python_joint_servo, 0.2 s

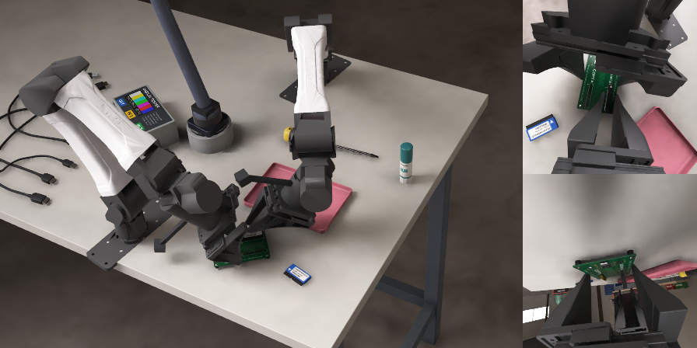R joints 7 -31 158 20 62 -35, 267 -216 864, 42 53 -74, -78 63 1, 69. L joints 50 48 66 57 55 104, 277 -172 899, -36 -46 -81, -77 63 -1, 18. Camera 1135 -940 2142, -52 50 -70, 75 65 -10
right.servo_j([0.123, -0.535, 2.756, 0.345, 1.082, -0.613])
right.gripper.move(0.069)
left.servo_j([0.881, 0.838, 1.160, 0.992, 0.959, 1.808])
left.gripper.move(0.018)

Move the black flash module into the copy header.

right.gripper.move(0.059)
left.servo_j([0.882, 0.854, 1.179, 0.960, 0.959, 1.808])
